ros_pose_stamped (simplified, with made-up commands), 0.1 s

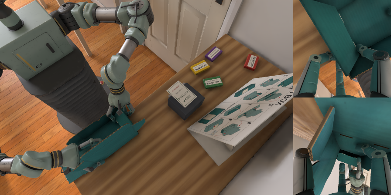R 598 -56 40, 28 74 -61, -90 42 9, 74, tips 0 -45 147, 34 28 146, -39 22 146. L 529 118 24, 25 -23 -94, -6 -97 22, 37, tips 0 47 147, 9 -14 140, -7 -14 139. Base. Camera 854 57 804, -37 23 -90, 65 76 -7
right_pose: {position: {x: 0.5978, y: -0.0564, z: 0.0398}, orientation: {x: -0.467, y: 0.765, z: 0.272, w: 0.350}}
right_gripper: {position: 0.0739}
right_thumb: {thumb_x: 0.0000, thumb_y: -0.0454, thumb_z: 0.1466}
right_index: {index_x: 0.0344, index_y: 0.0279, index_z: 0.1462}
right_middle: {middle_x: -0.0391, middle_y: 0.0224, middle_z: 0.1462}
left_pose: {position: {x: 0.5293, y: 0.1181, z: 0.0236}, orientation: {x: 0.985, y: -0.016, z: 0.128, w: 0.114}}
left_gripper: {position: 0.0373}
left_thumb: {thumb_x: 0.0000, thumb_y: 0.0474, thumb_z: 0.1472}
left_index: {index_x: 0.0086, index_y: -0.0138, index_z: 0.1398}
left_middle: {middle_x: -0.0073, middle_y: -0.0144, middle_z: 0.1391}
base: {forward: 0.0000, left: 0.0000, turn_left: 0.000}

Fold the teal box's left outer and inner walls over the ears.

right_pose: {position: {x: 0.5992, y: -0.0585, z: 0.0211}, orientation: {x: -0.474, y: 0.763, z: 0.260, w: 0.355}}
right_gripper: {position: 0.0968}
right_thumb: {thumb_x: 0.0000, thumb_y: -0.0421, thumb_z: 0.1460}
right_index: {index_x: 0.0824, index_y: 0.0149, index_z: 0.1392}
right_middle: {middle_x: -0.0395, middle_y: 0.0225, middle_z: 0.1462}
left_pose: {position: {x: 0.5303, y: 0.1181, z: 0.0233}, orientation: {x: 0.985, y: -0.016, z: 0.127, w: 0.114}}
left_gripper: {position: 0.0221}
left_thumb: {thumb_x: 0.0000, thumb_y: 0.0123, thumb_z: 0.1362}
left_index: {index_x: 0.0066, index_y: 0.0032, index_z: 0.1348}
left_middle: {middle_x: -0.0073, middle_y: 0.0056, middle_z: 0.1341}
base: {forward: 0.0000, left: -0.0001, turn_left: 0.000}
